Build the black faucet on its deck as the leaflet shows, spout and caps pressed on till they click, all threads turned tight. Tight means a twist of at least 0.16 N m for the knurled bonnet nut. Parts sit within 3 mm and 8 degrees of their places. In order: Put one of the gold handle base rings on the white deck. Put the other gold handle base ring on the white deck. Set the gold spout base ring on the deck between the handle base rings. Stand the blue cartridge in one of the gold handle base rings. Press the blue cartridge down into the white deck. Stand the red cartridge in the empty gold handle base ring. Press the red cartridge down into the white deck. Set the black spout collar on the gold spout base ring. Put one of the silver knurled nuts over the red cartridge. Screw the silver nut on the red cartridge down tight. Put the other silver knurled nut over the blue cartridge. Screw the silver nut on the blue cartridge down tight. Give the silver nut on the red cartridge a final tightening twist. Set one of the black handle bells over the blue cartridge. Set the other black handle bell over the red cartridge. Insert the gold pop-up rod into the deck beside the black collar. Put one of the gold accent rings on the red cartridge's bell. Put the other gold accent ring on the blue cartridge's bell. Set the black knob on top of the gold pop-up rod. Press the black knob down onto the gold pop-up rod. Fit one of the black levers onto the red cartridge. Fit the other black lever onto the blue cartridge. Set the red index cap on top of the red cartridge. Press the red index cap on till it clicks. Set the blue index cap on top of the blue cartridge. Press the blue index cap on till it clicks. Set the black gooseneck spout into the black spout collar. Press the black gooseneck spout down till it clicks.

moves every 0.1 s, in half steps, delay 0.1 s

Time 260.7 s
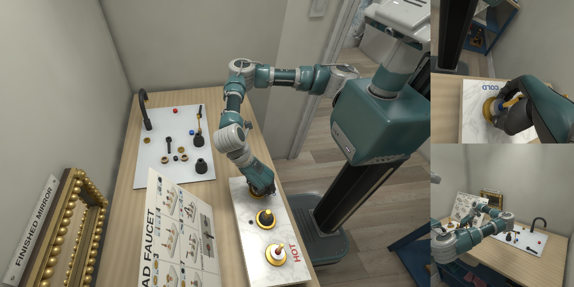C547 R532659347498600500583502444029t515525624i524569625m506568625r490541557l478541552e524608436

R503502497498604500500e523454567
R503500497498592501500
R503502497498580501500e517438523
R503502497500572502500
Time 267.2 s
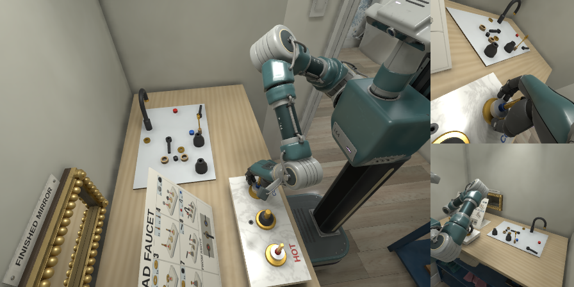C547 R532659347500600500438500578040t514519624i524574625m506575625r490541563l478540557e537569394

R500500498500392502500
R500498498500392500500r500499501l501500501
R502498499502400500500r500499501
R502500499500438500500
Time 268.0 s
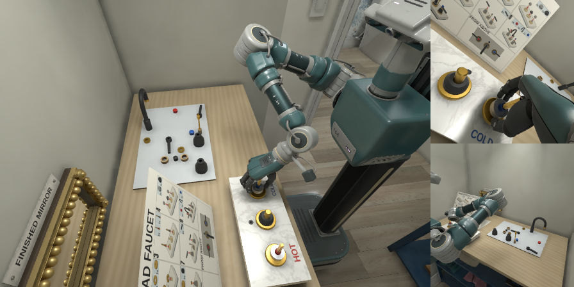C547 R532659347499600500401499485040t515519624i524574625m506575625r490540566l479540559e529576419

Rt500505500i499495500m500495500
Rt500505500m500495500
Rt500500499i500496500m500495500
Rt500499500i500496500m500495500
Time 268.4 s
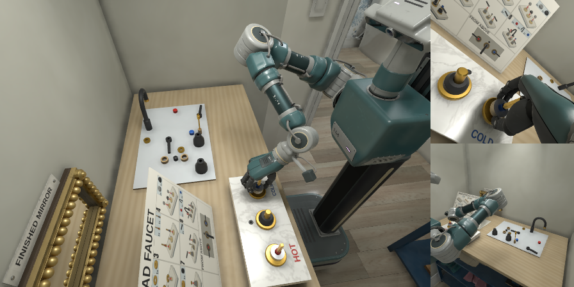C547 R532659347499600500401499486033t515522625i523570625m506571625r490541566l479540559e530576419

Rt500508499i500497500m500497499
Rt502524494i499492497m500492496r500500497l500500498
Rt504536487i498485495m499486493
Rt504538485i498483494m499483493r500500497l500500497
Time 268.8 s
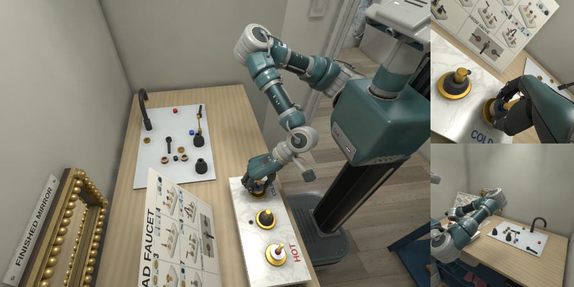C547 R532659347499600500401499486030t515523624i524568625m506569625r490541565l479540559e530576419

Ri498482494r500500497
Rm500483493r500500497l501501498
Rr500500497l501501498
R500498498500506502500r500500497l500501498
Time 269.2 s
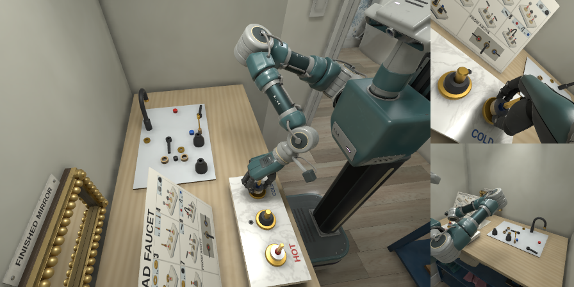C547 R532659347499600500401499486028t515525624i524568625m505568625r490540561l479540556e530576419

R500498498500528502500
R499498498500548502500r500501497l500500498
R499498498500560500500e502504447
R500498500500564500500t508536485l500501498
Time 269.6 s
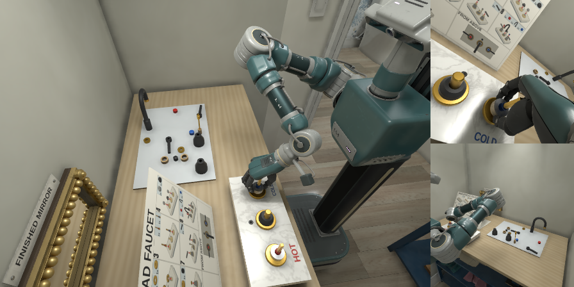C547 R532659346499600500400499502027t512525624i525567625m506568625r490541558l479541553e529577415

R500498502500566502500t512536485i496484495r499501499
R501498502500560502500
R502498500500538502500t519536486m499481493r499501499l500500499
R500498498500516500500
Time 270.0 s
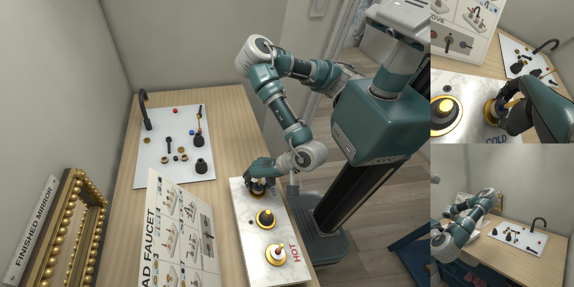C547 R532659347499600500410499543025t505527623i525567625m506568624r490542557l478542552e530578405

Rt521536485i496482494m499484493r500501499
hold
Rt516526492i497487496m499489496
Rt505508499i499496499m501497499
Rt500499500i501500500m501501500r500499500
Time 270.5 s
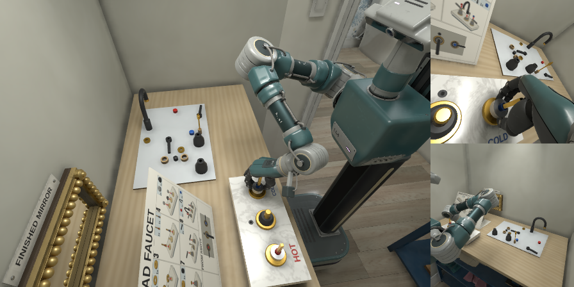C547 R532659347499600500413499549025t505526623i524567625m505567624r490543556l478542551e530579404

Rt500499500i500501500m501501500
Rt501499500i500502500m500502500
Rt501499500i500503500m500502500
Rt504493500i500507500m500506500r500500502l500499501
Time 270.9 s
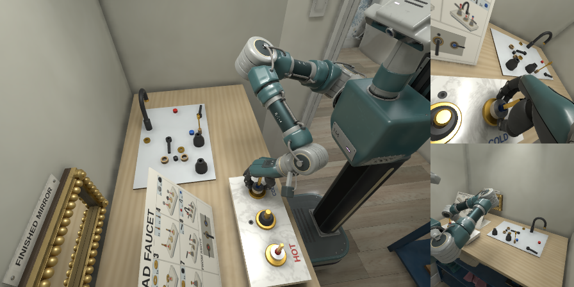C547 R532659347499600500413499550031t503524623i525569625m506569625r490542556l478542551e530579404

Rt509492501i499507500m500508500r500499506l501497503
Rt510494501i499504500m500506500r500499505l501498505
Rt507499501m500501500
R502496500r500500502
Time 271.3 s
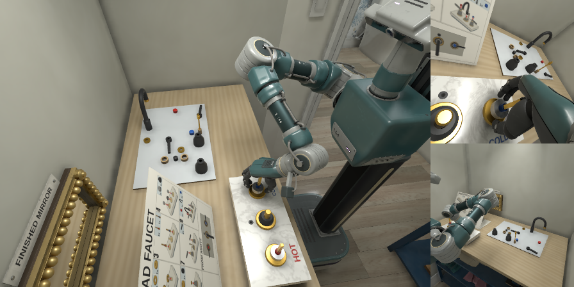C547 R532659346499600500413499550045t513516624i524576625m506577625r490541561l478539555e530579404

R502484499t501502500r500500502l500501503
R502468499r500500502
R502458499t501501500r500500502l500500502
R502448500r500500502l500500501e511468513
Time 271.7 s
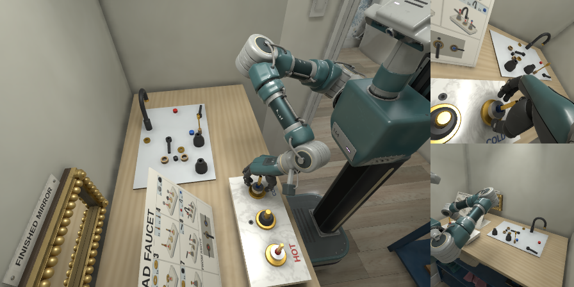C547 R532655346499600500413499550042t514518624i524575625m506575625r490541563l478540558e530577405

R502434500r500500502l500500501e515462516
R501422496500498500500r500500502l501500501e519458517
R503430486500486500500
R504444472500474500500
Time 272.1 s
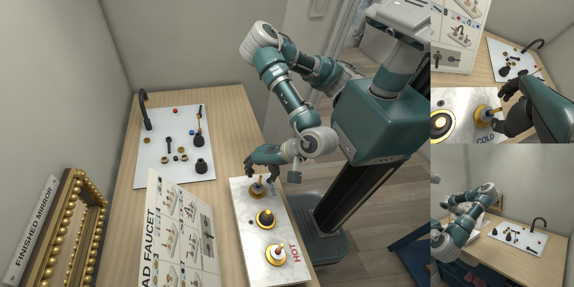C547 R532641346499600499413499548042t515518624i524575625m506575625r490541566l479540559e533570408

R507464452502462500500
R507478434502454500500l500499500
R509488426502448500500
R510492424500448500500
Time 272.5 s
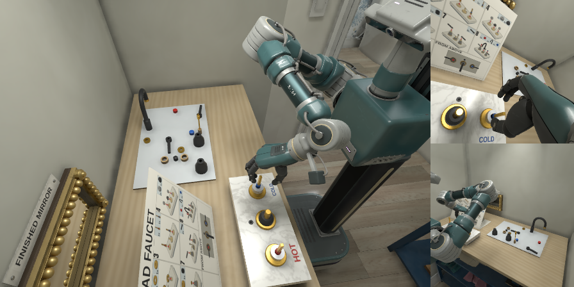C547 R533634336499600500402499522042t515518624i524575625m506575625r490541566l479539559e535567407

R511496427500448500500
R511498427498448500500e484538480
R511498427498448500500e484540482
R509500426500448500500
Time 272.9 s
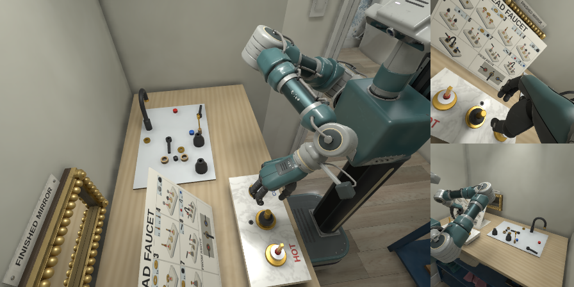C547 R535633321499600500401499485042t515518624i524575625m506575625r490541566l479539559e534570402

R511502427500448500500
R511504427500448500500
R509508428498450500500
R510514432498452500500
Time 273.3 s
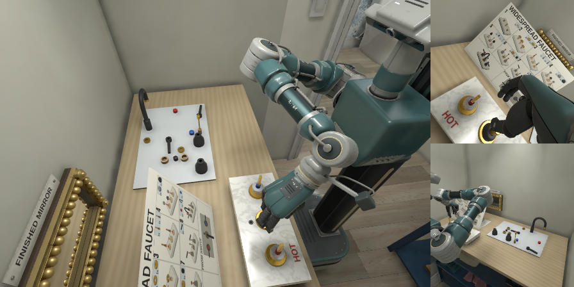C547 R536634306499600500413499451042t515518624i524575625m506575625r490541566l479539559e533576397

R508522447500456500500
R507524463500466500500
R504518482498480500500
hold
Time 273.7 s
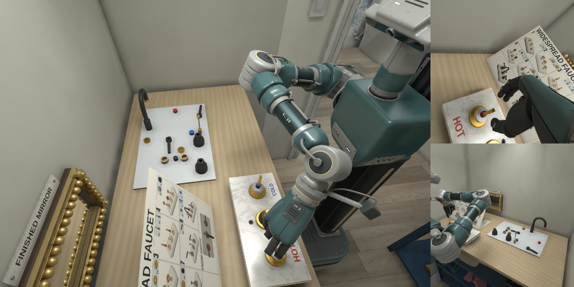C547 R537638296499600500430499429042t515518624i524575625m506575625r490541566l479539559e531583393

hold
hold
hold
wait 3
R505516505e500500502
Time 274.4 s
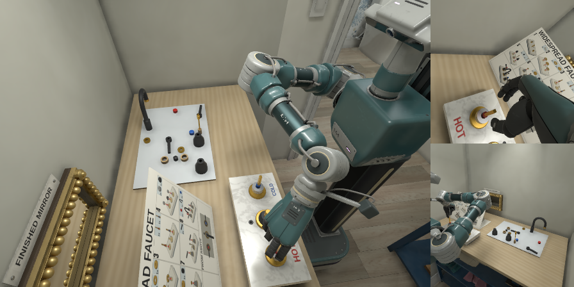C547 R537638296499600499431499428042t515518624i524575625m506575625r490541566l479539559e531584393

R506532510e496512501
R506550508e488544497
R503560503e480582497
R504566501e482590498
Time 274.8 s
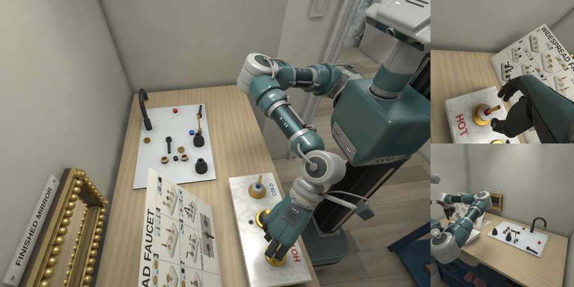C547 R538644297499600499431499428042t515518624i524575625m506575625r490541566l479539559e530587394

R502562500e488584499
R502552500e494568499
R502538499e499544496
R502518499e501520496
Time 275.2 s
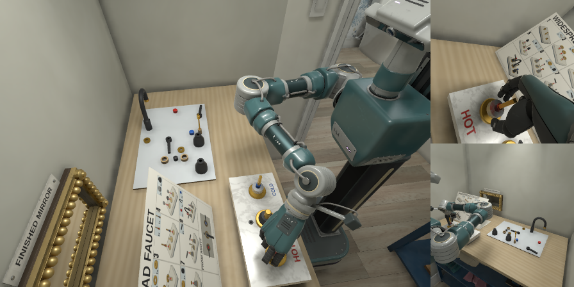C547 R538657297499600500431499428042t515518624i524575625m506575625r490541566l479539559e527604393

R502504500e500506498
hold
hold
R502502500
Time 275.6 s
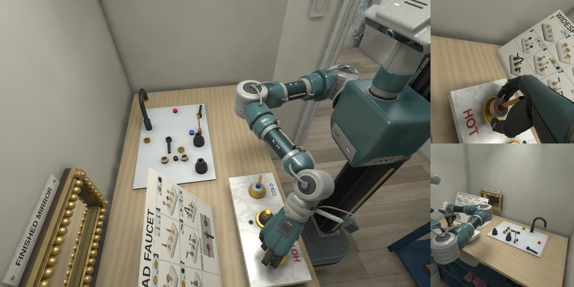C547 R538659297499600500431499428042t515518624i524575625m506575625r490541566l479539559e527606393

hold
Rt500505500i500496500m500496500
hold
Ri500496500m500496500
Rt500504500i500496500m500496500
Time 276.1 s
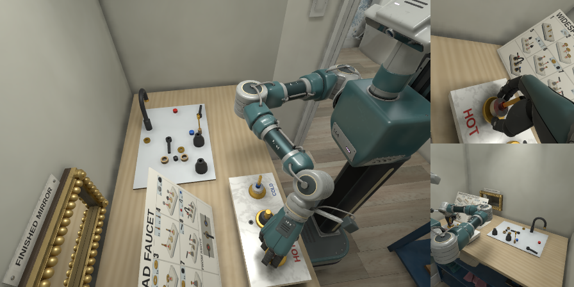C547 R538659297499600500431499428036t515522624i524572625m506572625r490541566l479539559e527606393

Rt500499500i500496500m500496500
Rt500499500i500501500m500501500
Rt501514497i499495499m500495498r500500499l500500499
Rt502529492i498488497m499488496r500500497l501500498
Rt504537486i498482495m499483494l501500497
Rr500500497
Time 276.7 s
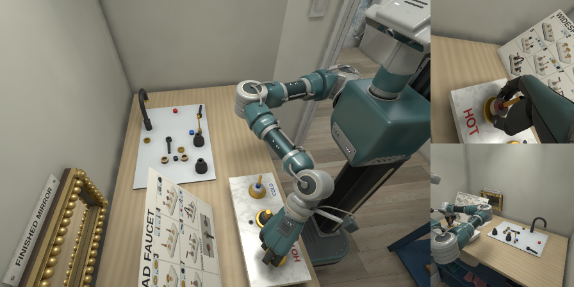C547 R538659297499600500431499428029t515525624i524569625m506569625r490541564l479539558e527606393

Rt505536485i498481494m500482493r500500497l501500497
Rr500500497
Rt505533487i497482495m500484494r500500497l500500498
Rt504527491i497485496m499487495r500500497l500500498
R502498499500514500500t504526492i497486497m499487496l500501498
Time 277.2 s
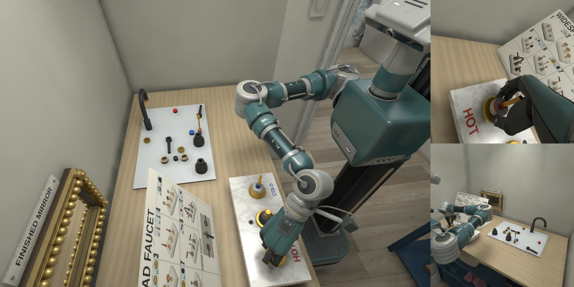C547 R538659297499600500431499428028t514526624i525569625m506569625r490540560l479539554e527606393

R502500499500538500500r500501497
R502500500500556502500t505529490i498484496m500486495l500501499
R500500500500562502500t506534487i498483495m500484494l500501499
R500500502500564500500t509537485i497482494m500482493r499501499
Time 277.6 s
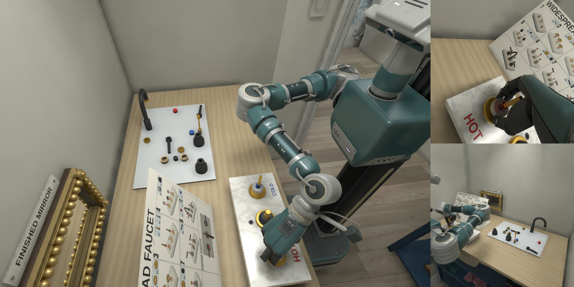C547 R538659297499600499417499444028t512525624i524568625m506569625r490541557l479540552e529606388

R500498502500564500500m500482492l500501499e525502448
R499498504500550500500t514536485r500502499
R499498506500528502500t518536485m499481492l500501499
hold
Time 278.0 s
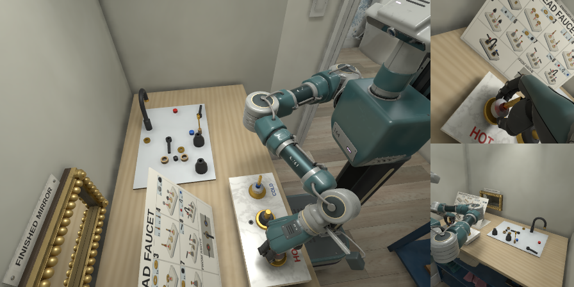C547 R538659296499600500402499482026t505526623i525566625m507568625r490542556l478541551e533607379

R501498502t520536485
hold
Rt509519495i498490497m499492497
Rt499500500i500499500m500501500
Rt499499500i500501500
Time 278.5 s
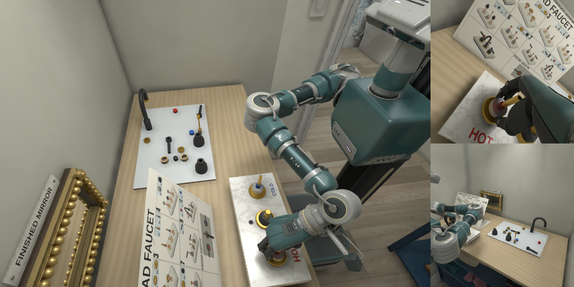C547 R538659297498600499401498486026t508526624i525568625m507566624r490543556l478542551e533607378

Rt500499500m501502500
Rt501499500i500502500m500502500
Rt501498500i500503500m500503500
Rt504491500i499508500m500509500r500498504l500499503
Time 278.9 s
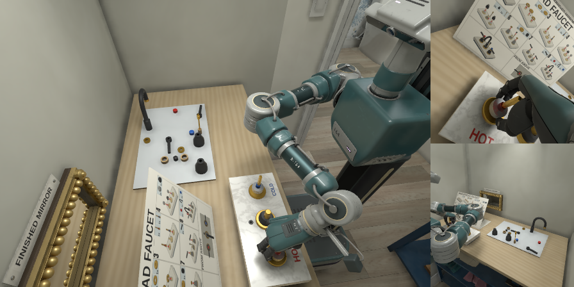C547 R538659297498600499401498486031t507523624i525570625m507569625r490543556l478542551e534607378

Rt507485500i499513500m500516500r500499504
Rt506490500i499509500m500511500r500498507l501498506
Ri499505500m499504500l500499503
Rt502500501r499500503
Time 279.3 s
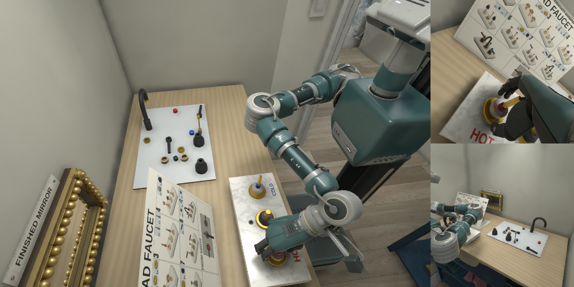C547 R538659297498600499401498486056t513511624i524581625m507583625r490541562l478540555e534607378

Rr500500502l500500502
R502492500r500500502
R502478500
R501464502r500500502l501500502
R501456504e502464500
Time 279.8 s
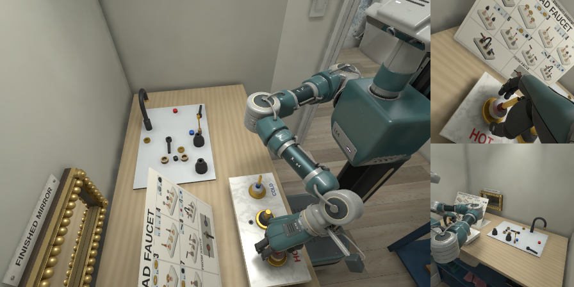C547 R538657297498600499401498486055t514511625i524582625m506582625r490541565l478540558e534606378

R490454516e496446516
R474456539e484450543
R458462566e471468571
R447474586500500498500e464488592
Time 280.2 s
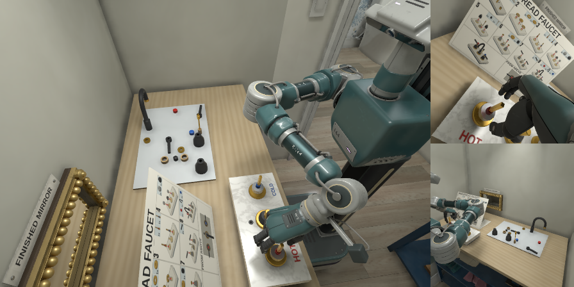C547 R536648300498600499401498486055t515511625i524582625m506582625r490541566l479540559e532598382

R440482597e468490601
R438490598
R438494596
R441496595
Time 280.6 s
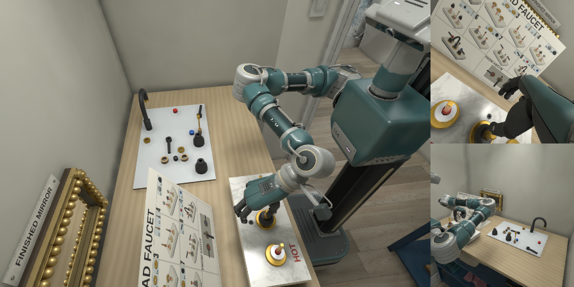C547 R523644319499600499401499486055t515511625i524582625m506582625r490541566l479540559e526595402

R440498597
R438500596e502502607
R439500594
R439500593e513516604
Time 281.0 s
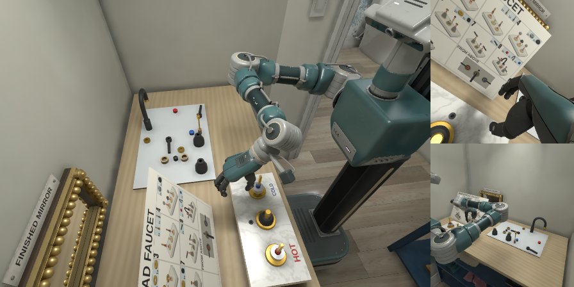C547 R511644339499600499401499486055t515511625i524582625m506582625r490541566l479540559e524597425

R439502593e516530596
R439506594e523524594
R439512594e528518589
R439518593e532520583
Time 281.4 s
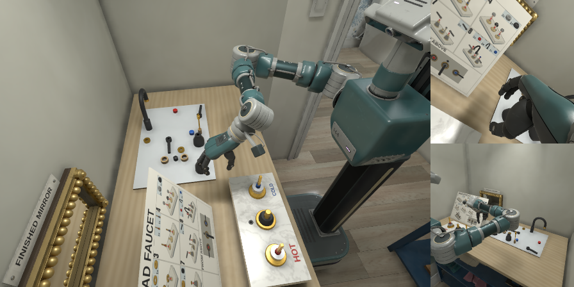C547 R498645358499600499401499486055t515511625i524582625m506582625r490541566l479540559e527600445

R445530584e531524571
R452546573e527530558
R465550551e521530542
R483546527e511524521
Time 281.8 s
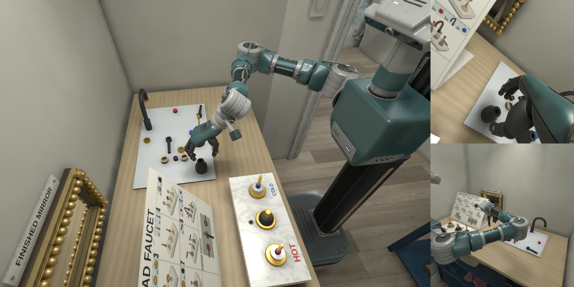C547 R486651376499600499401499486055t515511625i524582625m506582625r490541566l479540559e533605460

R496530507
R502514500
hold
hold
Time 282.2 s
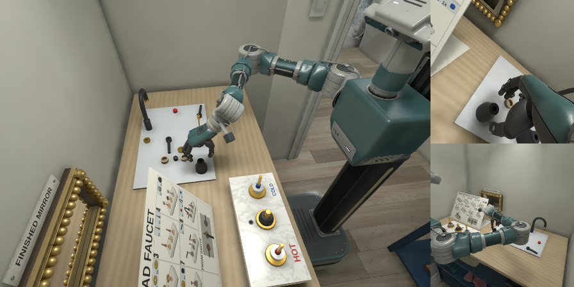C547 R483658380499600500401499486055t515511625i524582625m506582625r490541566l479540559e535608463

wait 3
R501498496
hold
hold
R503498497
